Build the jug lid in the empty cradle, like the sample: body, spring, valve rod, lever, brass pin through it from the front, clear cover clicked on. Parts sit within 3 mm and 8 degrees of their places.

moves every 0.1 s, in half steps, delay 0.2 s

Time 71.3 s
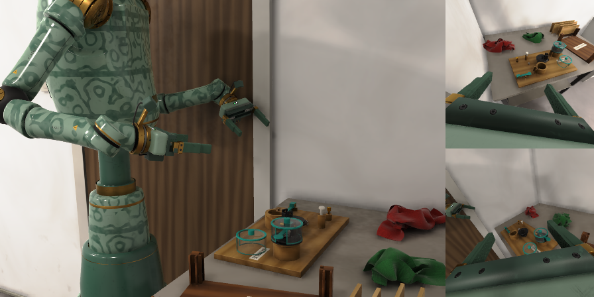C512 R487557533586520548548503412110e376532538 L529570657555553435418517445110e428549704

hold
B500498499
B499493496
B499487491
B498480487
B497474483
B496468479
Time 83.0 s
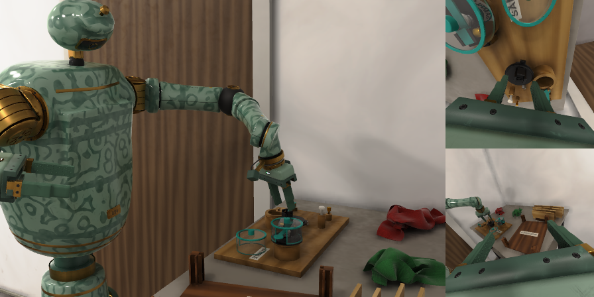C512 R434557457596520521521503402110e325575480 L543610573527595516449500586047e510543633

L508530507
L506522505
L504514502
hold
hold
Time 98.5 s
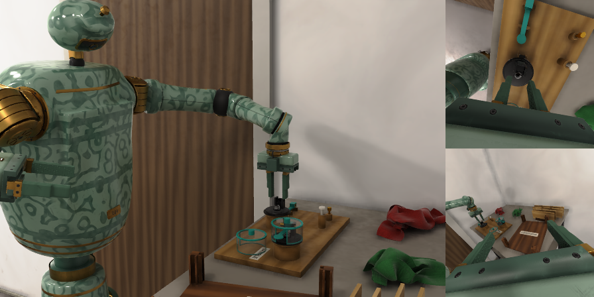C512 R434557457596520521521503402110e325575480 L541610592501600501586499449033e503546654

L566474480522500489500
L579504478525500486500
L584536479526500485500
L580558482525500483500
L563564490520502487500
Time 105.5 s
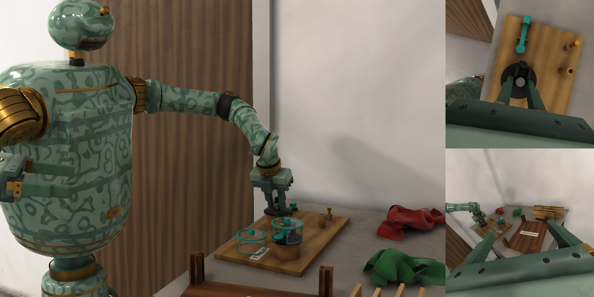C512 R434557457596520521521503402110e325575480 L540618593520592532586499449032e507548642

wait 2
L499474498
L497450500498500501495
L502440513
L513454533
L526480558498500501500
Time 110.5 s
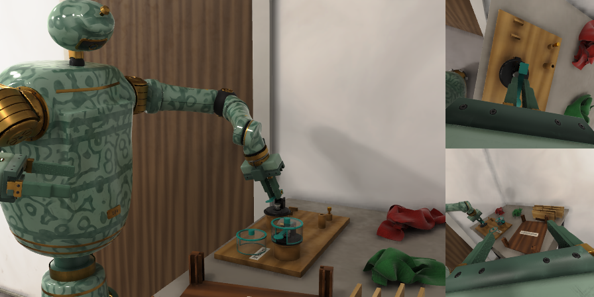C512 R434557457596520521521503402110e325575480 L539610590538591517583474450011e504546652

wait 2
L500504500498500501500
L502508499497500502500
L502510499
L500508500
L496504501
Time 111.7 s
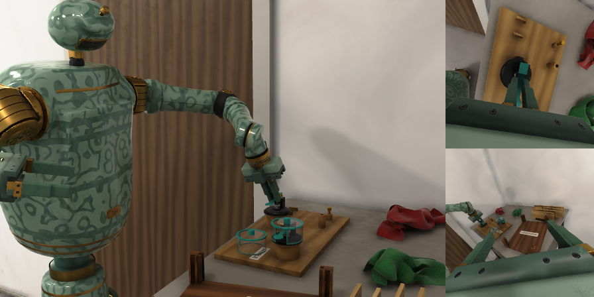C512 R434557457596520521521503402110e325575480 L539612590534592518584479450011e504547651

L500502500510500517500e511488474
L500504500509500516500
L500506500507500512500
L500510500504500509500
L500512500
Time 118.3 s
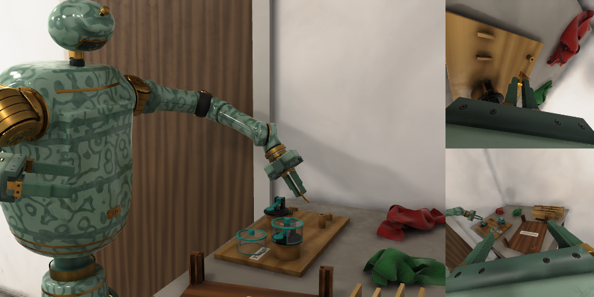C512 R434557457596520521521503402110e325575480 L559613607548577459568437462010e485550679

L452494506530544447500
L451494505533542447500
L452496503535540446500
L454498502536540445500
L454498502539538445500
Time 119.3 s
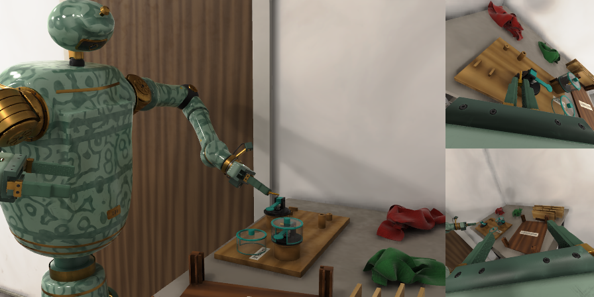C512 R434557457596520521521503402110e325575480 L536612609575547452466464413010e470545690

L486512478522512473500
L495510484510504487500
L500506490
L500502497
hold
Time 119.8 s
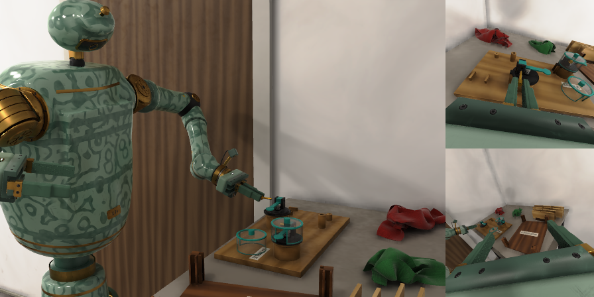C512 R434557457596520521521503402110e325575480 L530614604580534451448500414010e471552688

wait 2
L503498498
L506498495
L511498494
L511498494
L512498493
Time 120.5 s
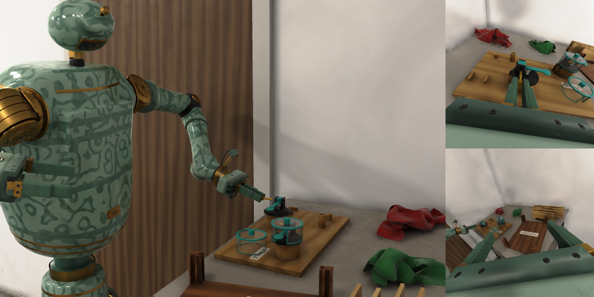C512 R434557457596520521521503402110e325575480 L530614604581534451448500414010e472553688

L512498493
L514498492
L516498491
L519500488
L522500489
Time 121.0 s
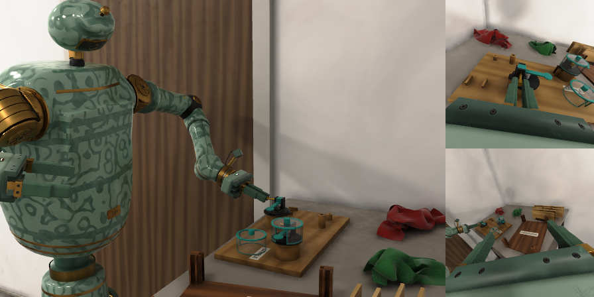C512 R434557457596520521521503402110e325575480 L534614602581534451448500414010e473554686

L519498488
L514498492
L509500496
hold
L500500500
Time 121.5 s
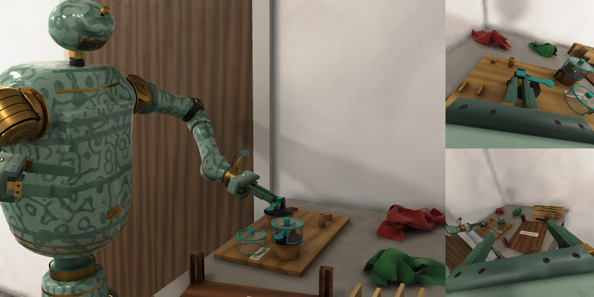C512 R434557457596520521521503402110e325575480 L539614599581534451448500414010e475556684

hold
hold
hold
L500500500500500500515
hold
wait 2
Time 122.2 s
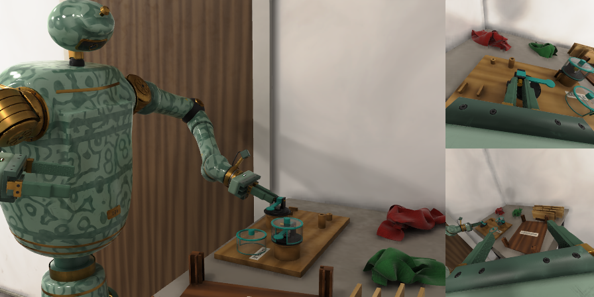C512 R434557457596520521521503402110e325575480 L539614599581534451448500414025e475557684

hold
hold
L486482501502500503500
L472464499506502505511
L461458482514504512500
L455464457521508521500
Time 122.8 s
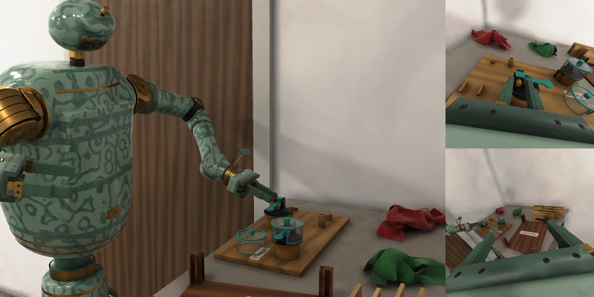C512 R434557457596520521521503402110e325575480 L538613599580535451448500414025e475556685

L452480431528512534500e540500470
L454496412533514540500e568516441
L458510401538518544500e586528415
L459520396538520547500e592530390
L462524393535522546500e591520371
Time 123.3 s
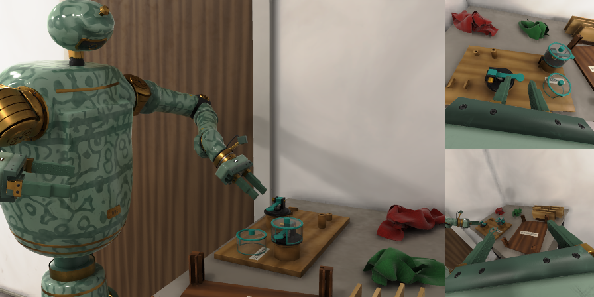C512 R434557457596520521521503402110e325575480 L526606583563564457440506420036e482553680

L465528394534522545500
L472528411527518539500
L480524430521514531500
L487518457513508520500
L493512478506504511500
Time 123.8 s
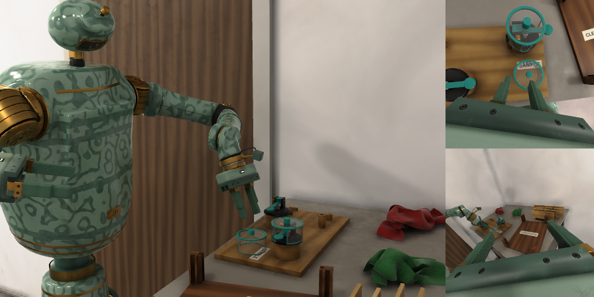C512 R434557457596520521521504402110e325575480 L519612560531591471425504433036e503558649

L497508492
hold
hold
hold
hold
L502516496
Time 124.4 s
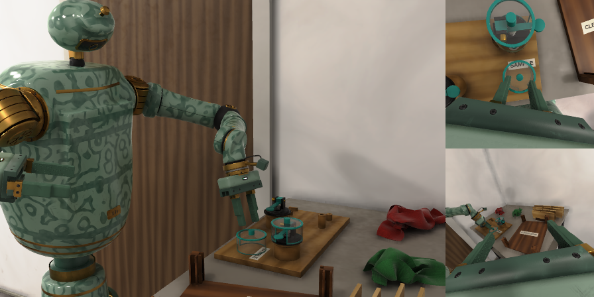C512 R434557457596520521521503402110e325575480 L517615553520595476423500437036e505558640

L505532494
L505534494
L505522494
hold
L500502500
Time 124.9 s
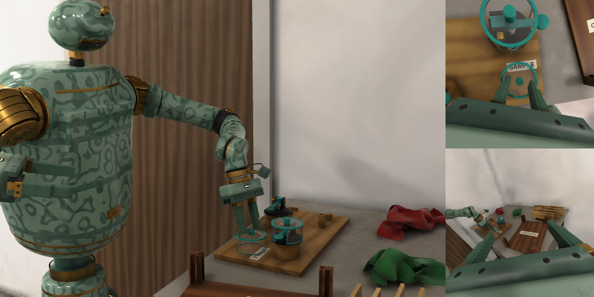C512 R434557457596520521521503402110e325575480 L518621552520595476423500437036e505561639

hold
L500502500500500500464
hold
hold
hold
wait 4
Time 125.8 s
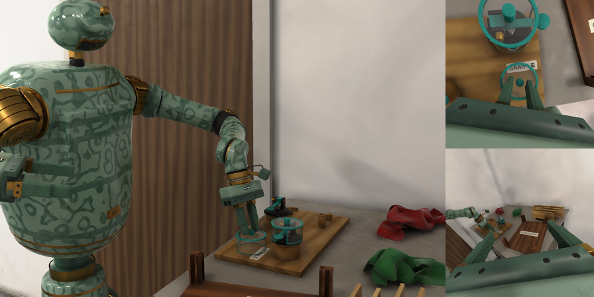C512 R434557457596520521521503402110e325575480 L518621552521595476423501437025e504562638

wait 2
L500478503500498500500
L504454509500492500500
L517432530500472500500
L526422551500452500500
L534426565500440500500
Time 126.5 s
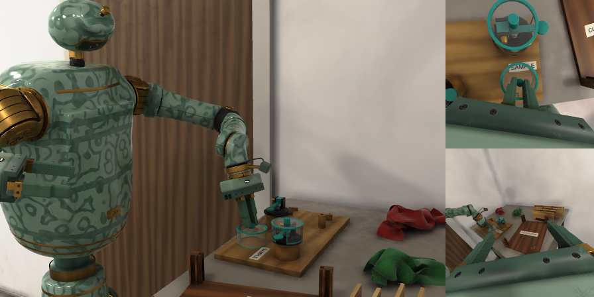C512 R434557457596520521521503402110e325575480 L519617553521595476424501435014e505559639

L538436569501434502500
L540448573501432502500
L538454574500430500500
L538464574500430500500
L538470574501432502500
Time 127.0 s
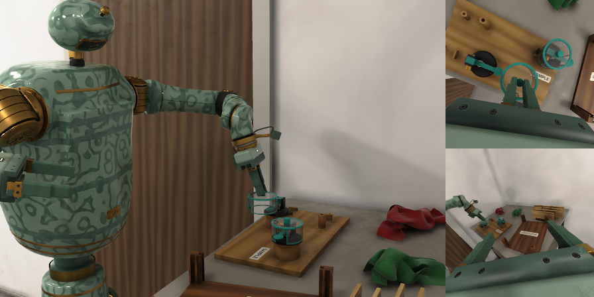C512 R434557457596520521521503402110e325575480 L528599570531595491472500404014e506547647

L538482574501432502500
L536492571500434500500
L529508555500446500500
L520522540502462499500
L511524522502480499500
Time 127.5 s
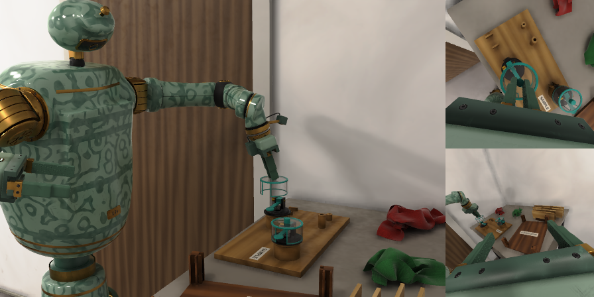C512 R434557457596520521521503402110e325575480 L537594587531595508526499404014e504540654

L504518509500492500500
hold
hold
hold
hold
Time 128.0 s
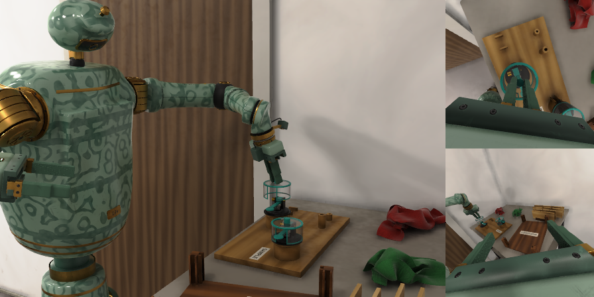C512 R434557457596520521521503402110e325575480 L540598593529595514544500410014e503541655

hold
L500506500
L501514502502500499500
L501526502
L500536500
L499536498
L500530500
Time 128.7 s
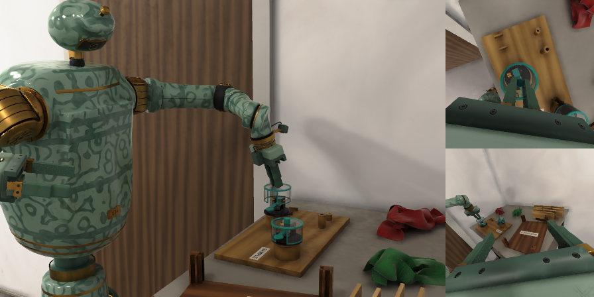C512 R434557457596520521521503402110e325575480 L541602593529595514544500410014e503542655

L500520500
L500512500
L500508500
L500508500
L500504500
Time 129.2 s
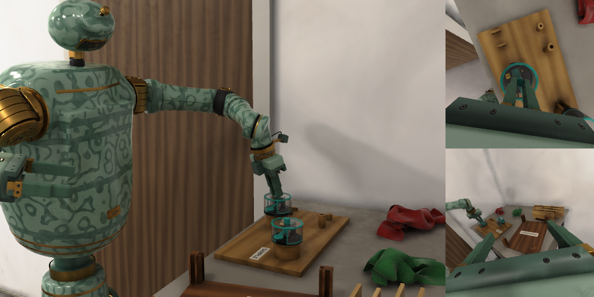C512 R434557457596520521521503402110e325575480 L541609593529595514544500410014e503546654

hold
L500502500500500500500
hold
L500504500
L500510500
L500516500
L500522500
L501526502
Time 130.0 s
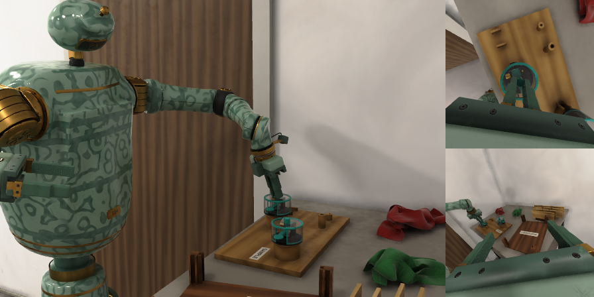C512 R434557457596520521521503402110e325575480 L541609593529595515544500410013e503546654

hold
hold
L501518502
L501512502
L500506500
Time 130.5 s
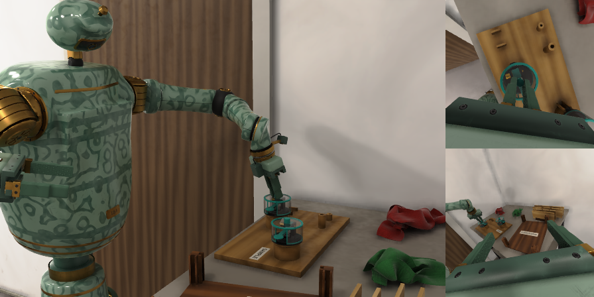C512 R434557457596519521521503402110e325575480 L540609593530594515544500410013e503547654

L500500500
L500496500
L500494500
hold
hold
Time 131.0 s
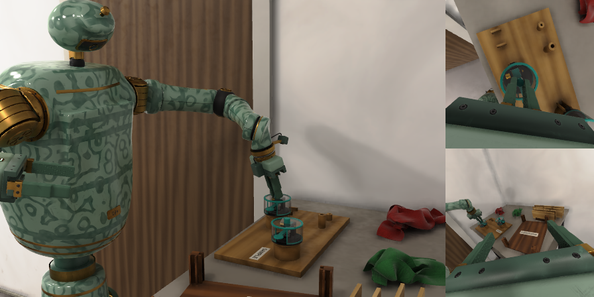C512 R434557457596520521521503402110e325575480 L540609593529595515543501410013e503546654

L500496500
hold
L500498500
hold
hold
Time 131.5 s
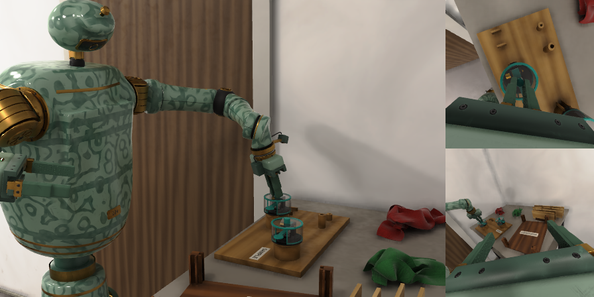C512 R434557457596520521521503402110e325575480 L541609593529595514544500410013e503546654

L500500500
L500502500
L500504500
L500504500
hold
L500500500500500500510
L500500500500500500507
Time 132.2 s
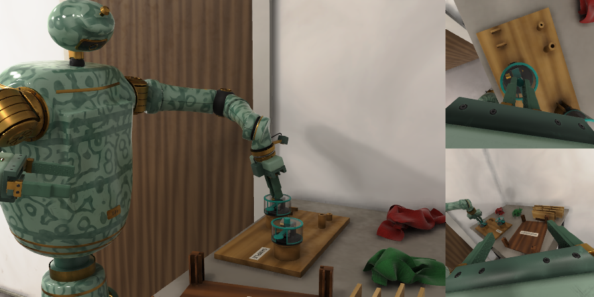C512 R434557457596520521521503402110e325575480 L540609593529595515544500410013e503546654

hold
hold
L497498500500500500540
L493482498500500500540
L489460496500500500540
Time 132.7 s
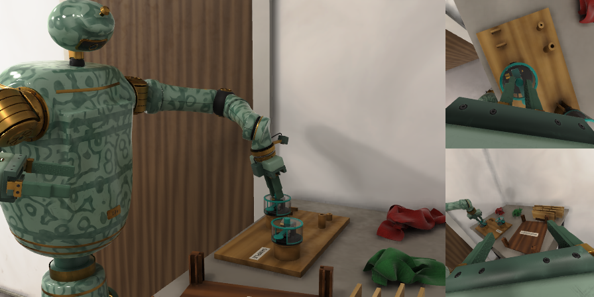C512 R434557457596520521521503402110e325575480 L541609593529595515544501410020e503546654

L485436494500500500519
L485422494
L488426494
L492440496
L496460498
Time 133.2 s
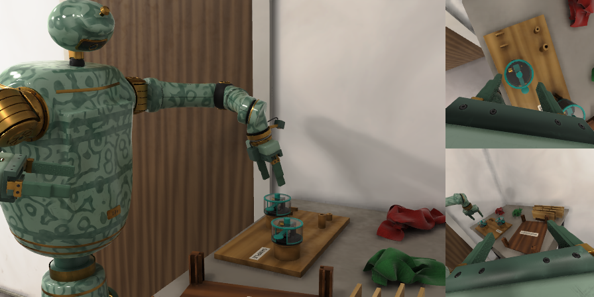C512 R434557457596520521521503402110e325575480 L538596591529594514543500410072e504541654

L497478500
L499490498
hold
hold
hold
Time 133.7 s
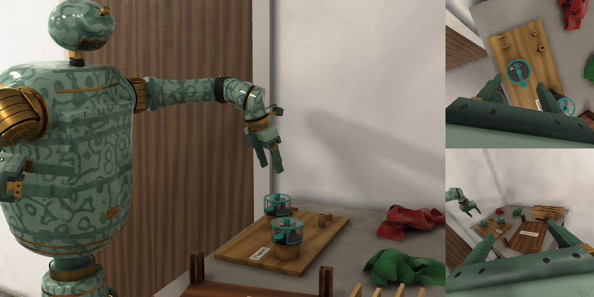C512 R434557457596520521521503402110e325575480 L537588591529595515544501410072e504535654

hold
hold
hold
hold
hold
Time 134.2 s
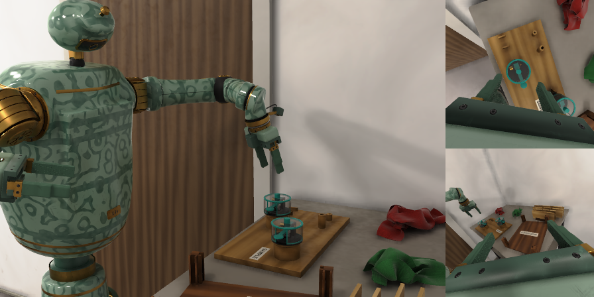C512 R434557457596520521521503402110e325575480 L537588591529595515544501410072e504535654

hold
hold
hold
hold
hold
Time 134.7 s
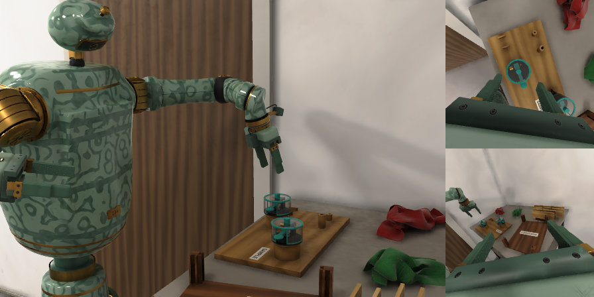C512 R434557457596520521521503402110e325575480 L537588591529595515544501410072e504535654

done
